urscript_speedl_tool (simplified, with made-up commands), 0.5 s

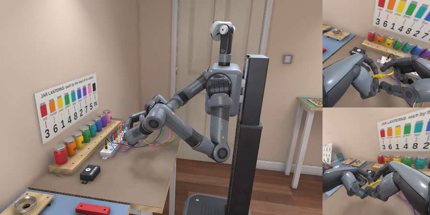R -125 468 1019, -6 69 -72, -100 -7 2, 13, tips 23 26 124, 25 66 125, 6 44 75, -13 40 66. L -128 492 995, -4 71 71, 91 -26 31, 0, tips 16 -35 107, 25 -56 109, 6 -45 64, -13 -42 57. Base. Camera 617, 0 31 95, 100 -1 0

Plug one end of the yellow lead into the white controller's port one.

right: speedl(in_tool([0.000, 0.001, 0.000, 0.00, 0.00, 0.00]), a=5)
right: rq_move(255)
right: set_thumb([0.002, 0.033, -0.004])
right: set_index([-0.001, -0.017, -0.005])
right: set_middle([0.000, 0.000, 0.000])
right: set_ring([0.000, 0.000, 0.000])
left: speedl(in_tool([0.000, 0.000, 0.000, 0.00, 0.00, 0.00]), a=5)
left: rq_move(255)
left: set_thumb([0.000, 0.000, 0.000])
left: set_index([0.000, 0.000, 0.000])
left: set_middle([0.000, 0.000, 0.000])
left: set_ring([0.000, 0.000, 0.000])
set_base([0.000, 0.000, 0.000])
